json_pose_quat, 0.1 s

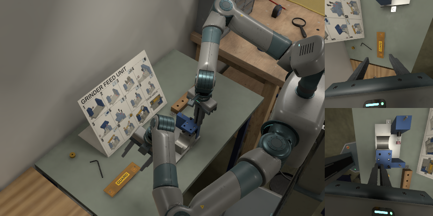R 412 62 126, 0 0 -100, 95 -32 0, 8. L 528 410 188, 37 14 -92, -93 1 -37, 77. Camera 72 1131 1487, 28 -59 -76, -88 -48 4
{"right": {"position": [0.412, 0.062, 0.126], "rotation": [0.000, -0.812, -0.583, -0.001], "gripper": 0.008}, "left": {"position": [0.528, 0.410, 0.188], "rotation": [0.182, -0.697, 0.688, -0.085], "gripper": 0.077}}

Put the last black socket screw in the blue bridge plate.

{"right": {"position": [0.411, 0.061, 0.126], "rotation": [0.000, -0.947, -0.320, 0.000], "gripper": 0.000}, "left": {"position": [0.527, 0.410, 0.188]}}
